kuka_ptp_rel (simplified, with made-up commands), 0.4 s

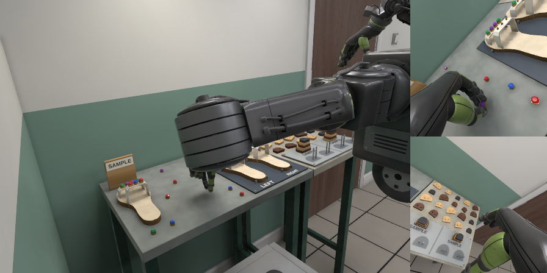R joints 121 68 -78 121 -89 97 -127, 394 -270 351, 0 0 -100, 100 0 0, 96, tips 15 -12 123, 21 106 124, 4 106 125, -13 107 122, -28 104 102. L joints 94 95 -114 122 64 -39 28, 382 385 34, -2 -3 -100, -99 17 1, 6, tips 15 -36 125, 24 -57 126, 7 -57 126, -10 -40 62, -21 -40 56. Torso joints 378. Camera -267 688 424, 86 -40 -30, -44 -90 -7

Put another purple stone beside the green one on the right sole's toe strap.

R: PTP_REL {A1 -0.61, A2 0.49, A3 -0.31, A4 0.81, A5 -0.51, A6 -0.67, A7 0.27}
L: PTP_REL {A1 2.56, A2 -10.01, A3 5.09, A4 2.31, A5 -1.50, A6 -9.22, A7 12.10}
L: GRIP(0.0)
L: SET_middle({middle_x -0.8, middle_y 1.1, middle_z -0.8})
L: SET_ring({ring_x 0.1, ring_y -0.8, ring_z -1.1})
L: SET_little({little_x -0.5, little_y -0.3, little_z -1.1})
SET_torso({t1 5.8})
